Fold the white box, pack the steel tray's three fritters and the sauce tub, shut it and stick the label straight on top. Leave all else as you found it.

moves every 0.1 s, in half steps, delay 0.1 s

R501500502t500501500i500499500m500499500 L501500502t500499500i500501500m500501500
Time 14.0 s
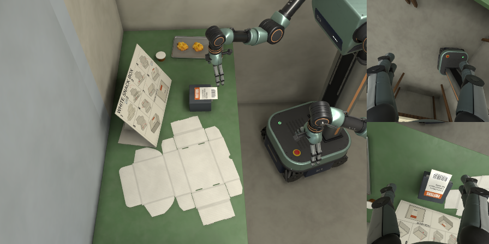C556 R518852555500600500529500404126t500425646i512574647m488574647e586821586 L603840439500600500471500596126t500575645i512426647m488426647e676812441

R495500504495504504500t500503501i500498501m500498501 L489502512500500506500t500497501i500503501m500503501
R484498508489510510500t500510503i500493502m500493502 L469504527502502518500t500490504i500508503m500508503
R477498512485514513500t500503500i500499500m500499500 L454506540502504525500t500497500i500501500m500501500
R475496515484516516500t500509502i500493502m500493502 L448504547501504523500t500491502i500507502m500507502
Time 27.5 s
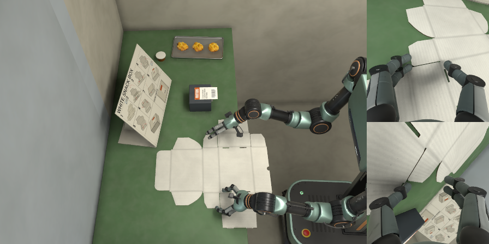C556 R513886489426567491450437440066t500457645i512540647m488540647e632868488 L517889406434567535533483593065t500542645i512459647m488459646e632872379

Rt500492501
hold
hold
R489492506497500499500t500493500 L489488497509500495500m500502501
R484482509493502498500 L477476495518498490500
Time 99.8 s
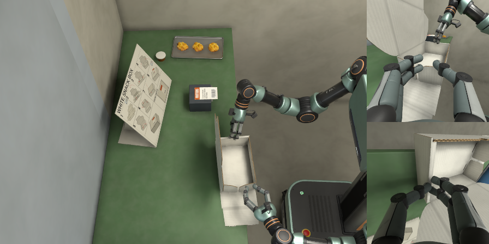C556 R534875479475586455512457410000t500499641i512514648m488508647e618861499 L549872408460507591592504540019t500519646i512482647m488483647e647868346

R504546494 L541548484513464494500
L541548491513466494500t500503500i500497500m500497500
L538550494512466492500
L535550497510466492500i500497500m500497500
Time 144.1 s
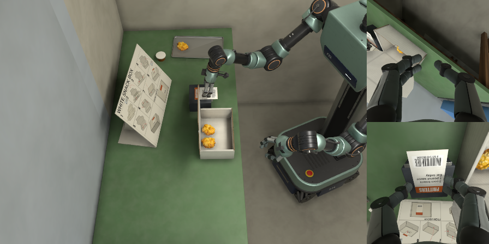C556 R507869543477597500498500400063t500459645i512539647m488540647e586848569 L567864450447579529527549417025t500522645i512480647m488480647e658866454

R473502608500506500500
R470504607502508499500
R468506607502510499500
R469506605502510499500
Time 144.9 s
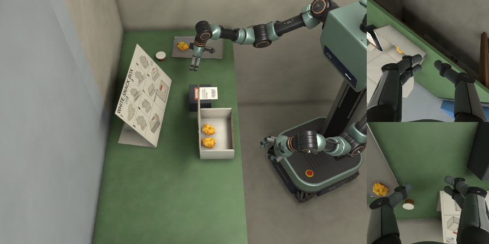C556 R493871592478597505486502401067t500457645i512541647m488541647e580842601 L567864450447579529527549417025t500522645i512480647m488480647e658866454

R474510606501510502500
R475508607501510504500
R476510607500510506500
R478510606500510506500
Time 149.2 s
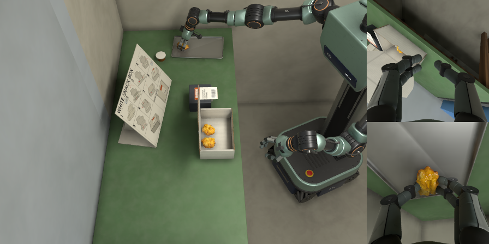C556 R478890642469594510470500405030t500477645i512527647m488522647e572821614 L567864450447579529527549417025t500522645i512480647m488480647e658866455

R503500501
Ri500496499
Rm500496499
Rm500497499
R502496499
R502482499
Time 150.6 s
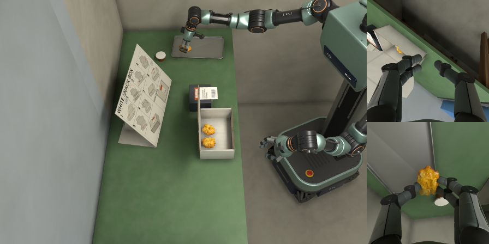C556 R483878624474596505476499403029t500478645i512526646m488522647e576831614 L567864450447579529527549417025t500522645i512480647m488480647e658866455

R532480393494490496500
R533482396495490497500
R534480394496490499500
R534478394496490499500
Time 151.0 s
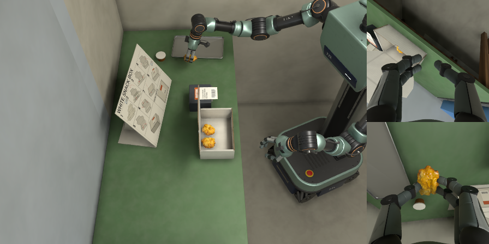C556 R489874601477597501483497401029t500478645i512526646m488522647e579839608 L567864450447579529527549417025t500522645i512480647m488480647e658866455

R532478394494490500500
R534478394492490501500
R535480396492490501500
R534480398492490501500
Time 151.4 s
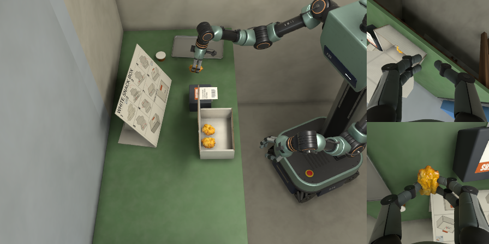C556 R496869578477597495491493401029t500478645i512526646m488522647e580844598 L567864450447579529527549417025t500522645i512480647m488480647e658866455

R534482394492490501500
R534486392494490500500
R532492394494490500500
R532496393493490498500
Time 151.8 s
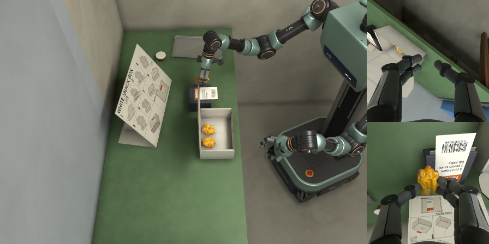C556 R503866556477597489498488401029t500478645i512526646m488522647e582848585 L567864450447579529527549417025t500522645i512480647m488480647e658866455

R528500394494490496500
R527502390496490493500
R527504390497490492500
R527504392497492492500
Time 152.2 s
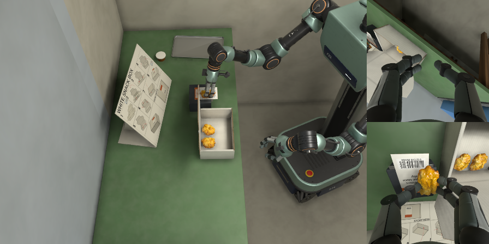C556 R509865533481597483505484401029t500478645i512526646m488522647e585847568 L567864450447579529527549417025t500522645i512480647m488480647e658866455

R527506392499492490500
R530510393499492490500
R531512391499490492500
R531516395499490492500
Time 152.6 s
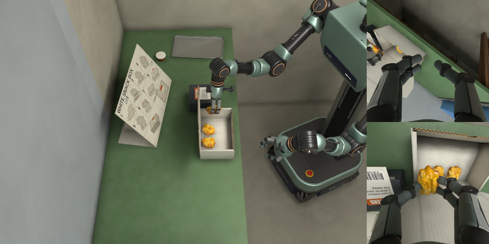C556 R514866512488598482509483402029t500478645i512526646m488522647e587841552 L567864450447579529527549417025t500522645i512480647m488480647e658866455

R531518395499490492500
R529520404500492494500
R527524422501494496500
R515542455
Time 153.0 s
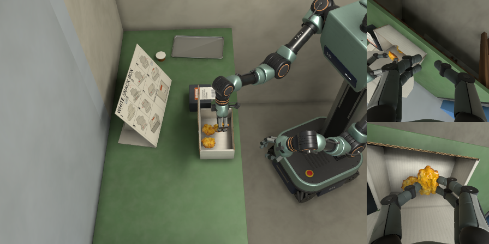C556 R520870489496598482515483403028t500478645i512526646m488522647e588831541 L567864450447579529527549417025t500522645i512480647m488480647e658866455

R503562484
R498570501m500497499
R499566503
R501552502
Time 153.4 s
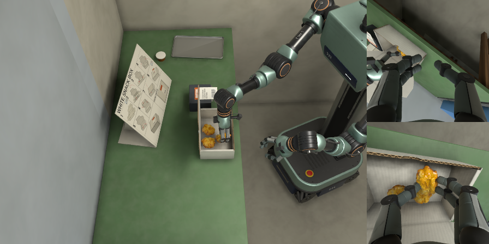C556 R523882481498598482516483403028t500478645i512526646m488521647e588828539 L567864450447579529527549417025t500522645i512480647m488480647e658866455

R501534502t500503499i500498500m500498500
R501516502t500499500i500501500m500502500
R501500502t500491500i500506500m500509500
R503470501t500486500i500509500m500513500
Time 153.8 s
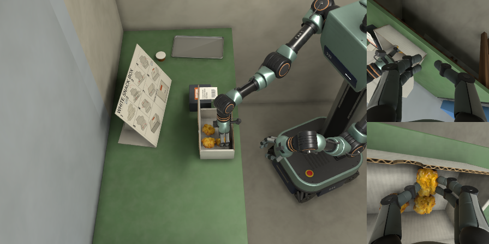C556 R523890481498598482516483403029t500478645i512526647m488522647e587828540 L567864450447579529527549417025t500522645i512480647m488480647e658866455

R505440503t500487500i500508500m500512500
R506430506498500501500t500493500m500507500
R505440515498502501500
R504454532497504503500
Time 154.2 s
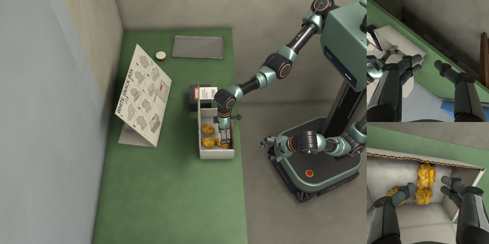C556 R523880481497598481516482403054t500464646i512535647m488535647e589830539 L567864450447579529527549417025t500522645i512480647m488480647e658866455

R503468547495508504500
R505474559494510506500
R507474565494510508500
R509472566497510509500
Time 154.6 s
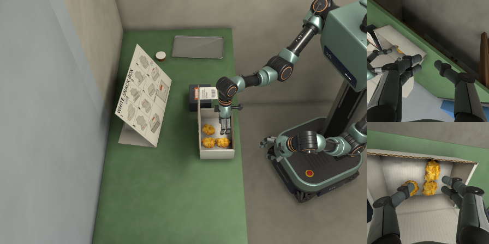C556 R523871490493597478512479403055t500463646i512536646m488536647e592839543 L567864450447579529527549417025t500522645i512480647m488480647e658866454

R510470568497510509500
R511472570496512512500
R513476563496512514500
R509486539
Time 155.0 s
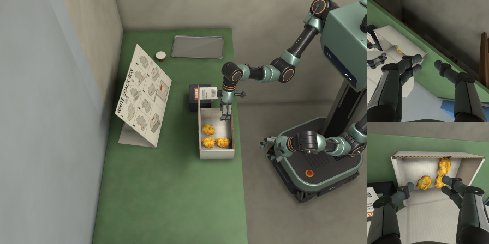C556 R525865505483595475506476403055t500463646i512536646m488536647e598848549 L567864450447579529527549417025t500522645i512480647m488480647e658866454

R504494513
hold
hold
R502502499
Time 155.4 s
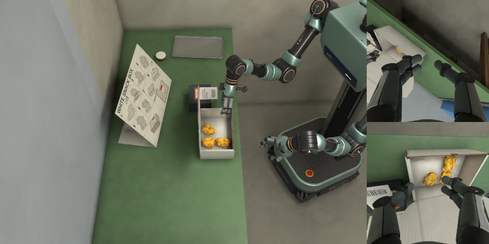C556 R526863510479595475504476403055t500463646i512536646m488536647e599851551 L567864450447579529527549417025t500522645i512480647m488480647e658866454

hold
R502498499 L503498501
R503486501e502486499 L503486501e500486500
R501470502e502470499 L501470502e500468500
R501456502e500456500 L501456502e498456501
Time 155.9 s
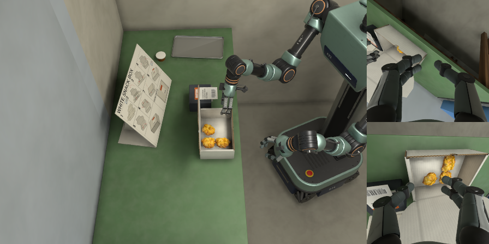C556 R526863510479595476504476403055t500463646i512536646m488536647e599850550 L567864450447579529527549417025t500522645i512480647m488480647e658865454

R503448501e497454499 L503448501e495454497
R503450501e497456499 L502450499e495456497
R500456500e499456498 L502456499e497456499
R500460500e500458500 L503460501e500458500
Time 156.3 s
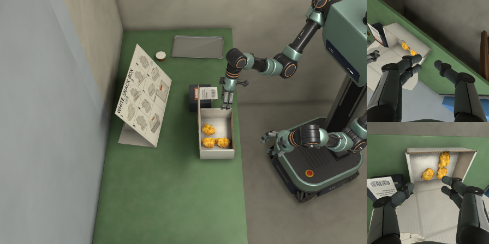C556 R526851510479595475504476403055t500463646i512536646m488536647e599841550 L567852450446579529527549417025t500522645i512480647m488480647e657855454

R503460501e502460499 L503460501e500458500
R503460501e502460499 L501460502e500458500
R503460501e502460499 L501462502e500458500
R501460502e500460500 L501462502e501458502
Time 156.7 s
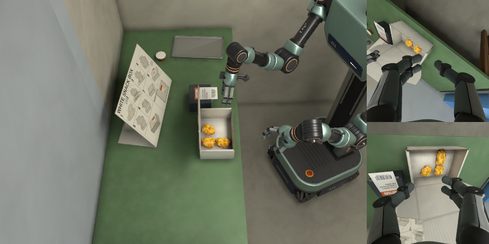C556 R526842510479595475504476403055t500463646i512536646m488536647e599832550 L567843450447579529527549417025t500522645i512480647m488480647e658846454

R501468502e503462503 L503468501e505460503
R501484502e505476503 L503484501e507474502
hold
hold
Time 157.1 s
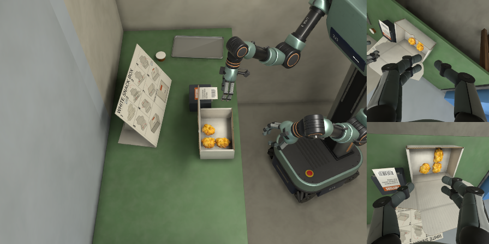C556 R526836510479595475504476403055t500463646i512536646m488536647e599824551 L567837450447579529527549417025t500522645i512480647m488480647e658839455

hold
hold
L503498501
B500497505
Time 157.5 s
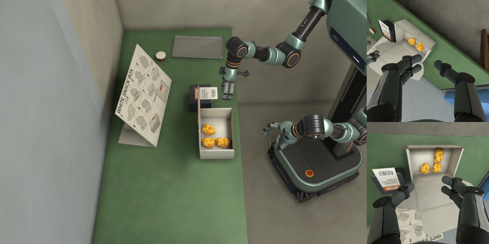C556 R526836510479595476504476403055t500463646i512536646m488536647e599824551 L567837450447579529527549417025t500522645i512480647m488480647e658839455

B500488517
B501476534
B501465551
B502459561
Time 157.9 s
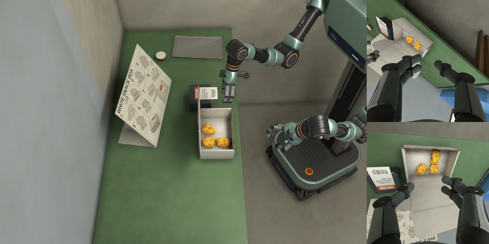C556 R526836504481595474511476404055t500463646i512536646m488536647e597824551 L571837448445579526532549419025t500522645i512480647m488480647e661839458

B502454567
B502454568
R502502499 B502456565
B502463555
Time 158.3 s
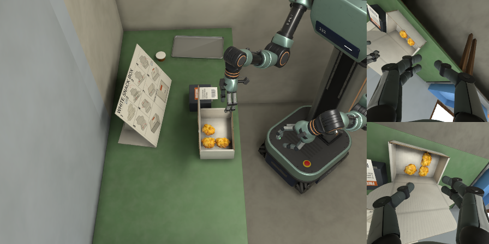C556 R526836493486595471529476407055t500463646i512536646m488536647e588824551 L582837446441579514548549427025t500522645i512480647m488480647e668839472

B501472541
B500485524
hold
hold
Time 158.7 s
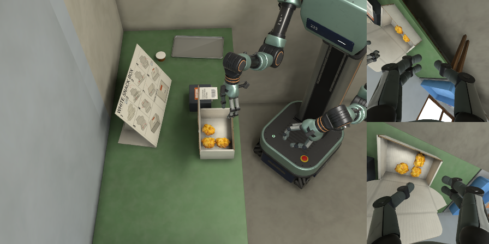C556 R528836486490595469539476411055t500463646i512536646m488536647e582824551 L588837446440579508555549432025t500522645i512480647m488480647e671839482

hold
hold
hold
hold
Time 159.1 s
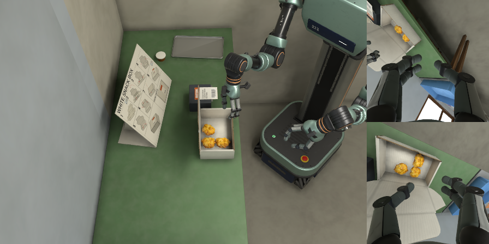C556 R528836485489595470539476411055t500463646i512536646m488536647e582824550 L588837445440579508555549432025t500522645i512480647m488480647e672839482

hold
hold
R487518530499504503500
R472536562497506505500
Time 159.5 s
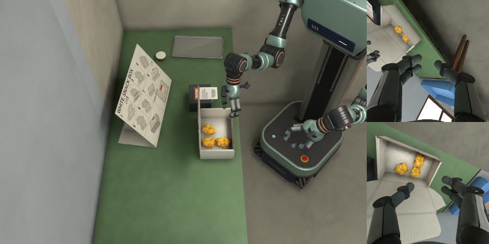C556 R528836486489595469539476411055t500463646i512536646m488536647e582824550 L588837445440579508555549432025t500522645i512480647m488480647e672839482

R463546586499508504500
R462544595503508501500
R463542597506508500500
R462540601508508499500
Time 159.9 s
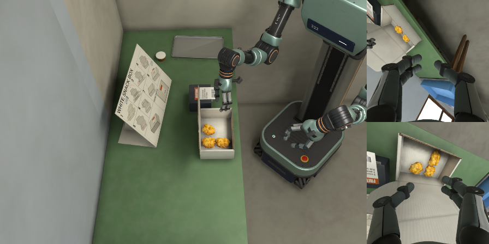C556 R521844501485594470535477409055t500463646i512536646m488536647e578832564 L588837446440579508555549432025t500522645i512480647m488480647e672839482

R464538600508508499500
R462536603509508501500t500498500i500502500m500502500
R463536605511508501500
R463534605510508499500m500502500
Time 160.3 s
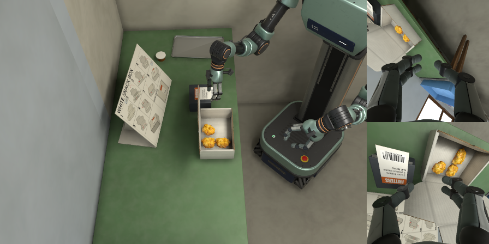C556 R512853526483596478529483406057t500462646i512537646m488536647e571836585 L588837445440579508555549432025t500522645i512480647m488480647e672839482

R460532602510508499500
R456532601511508501500
R450530599511508501500
R448528597510508499500
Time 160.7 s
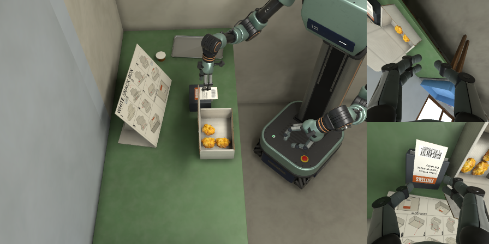C556 R503860547483598486523490403059t500462646i512537646m488537647e564834606 L588837446440579508555549432025t500522645i512480647m488480647e672839482

R443526595508508499500
R440524592506510500500t500498500i500502500m500502500
R438524592507510502500
R435522591507510502500t500496500i500504500m500504500
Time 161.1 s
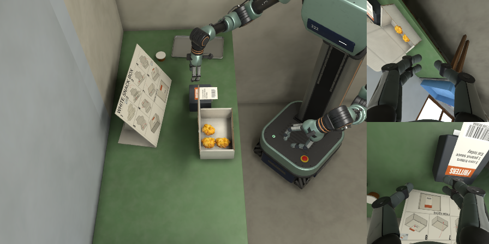C556 R490866567483598493516496401060t500461646i512538646m488538647e558826622 L588837445440579508555549432025t500522645i512480647m488480647e672839482

R435520591505510503500m500503500
R435518591503510503500
R438518592503510503500
R438518594502510506500
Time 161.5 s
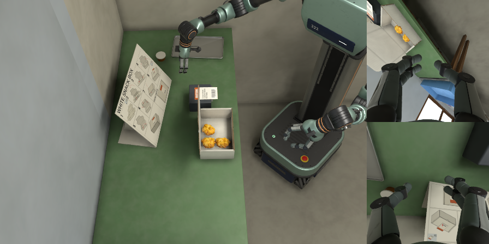C556 R475870587481598498509499400066t500458646i512541646m488541647e554818630 L588837446440579508555549432025t500522645i512480647m488480647e672839482

R438516594503510508500
R439514596501510508500
R440512593501510508500
R441514595501510510500
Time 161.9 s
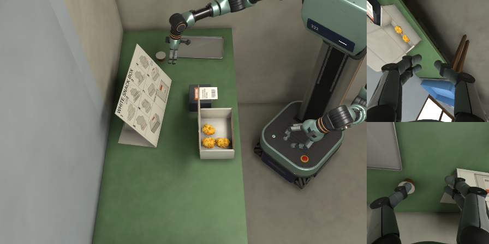C556 R462873607477597500502500400067t500457646i512541646m488541647e551812633 L588837446440579508555549432025t500522645i512480647m488480647e672839482

R447512589501508510500
R459510573499508511500
R478504543
R493502517
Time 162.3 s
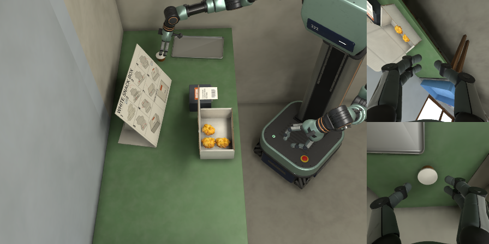C556 R451876624471596501495500400067t500457646i512541646m488541647e547808632 L588837446440579508555549432025t500522645i512480647m488480647e672839482

hold
hold
R499524496
R494548496
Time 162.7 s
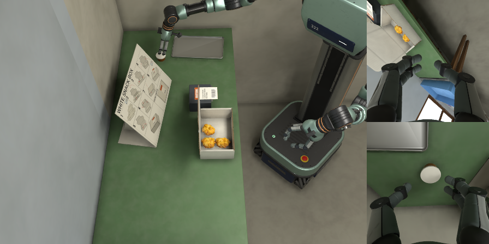C556 R451876625470596501495500400067t500457646i512541646m488541647e546807631 L588837446440579508555549432025t500522645i512480647m488480647e672839482

R492556494
R491548497
R493542498501498504500
R493538498502498506500
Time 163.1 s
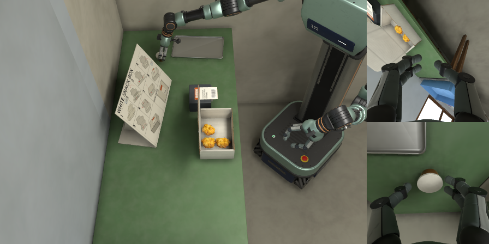C556 R449887624471596501496500400067t500457646i512541646m488541647e542808621 L588837446440579508555549432025t500522645i512480647m488480647e672839482

R498524501501500504500
hold
hold
Rt500504500i500496500m500496500
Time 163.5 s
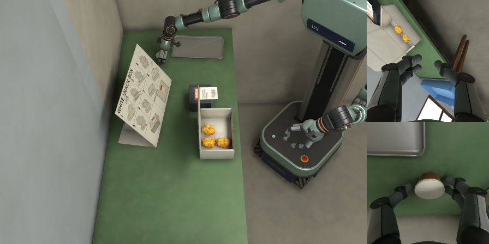C556 R448891624469595502496500400067t500457646i512541646m488541647e539805615 L588837446440579508555549432025t500522645i512480647m488480647e672839482

Rt500512500i500488500m500488500
Rt500512500i500488500m500488500
Rt500512500i500488500m500488500
Rt500502500i500499500m500498500
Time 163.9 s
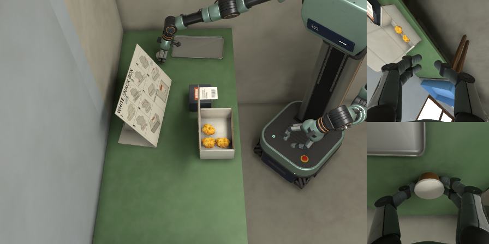C556 R448891624469595502496501400046t500468646i512531647m488531647e539805615 L588837446440579508555549432025t500522645i512480647m488480647e672839482

Rt500504499i500497499m500497499
Rt500505498m500497499
Rt500507498i500495499m500495499
Rt500506499
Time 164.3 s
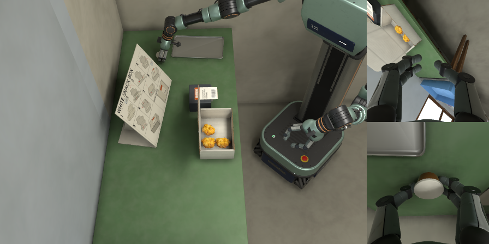C556 R448891624469595502496500400043t500470645i512530646m488530647e539805615 L588837446440579508555549432025t500522645i512480647m488480647e672839482

Rt500505499m500495499
hold
R500496500
R500482500
R501468497499500498500
R510464491500500494500
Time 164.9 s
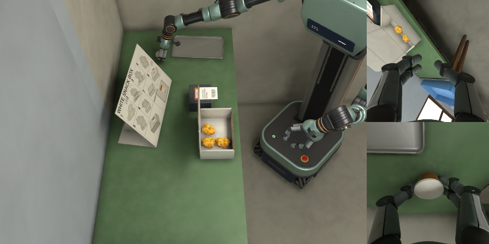C556 R448889624469595502496501400042t500470645i512530646m488530647e540806616 L588837445440579508555549432025t500522645i512480647m488480647e672839482

R517464475499498492500
R530470456501498491500
R540474443503498491500
R551474431503498491500
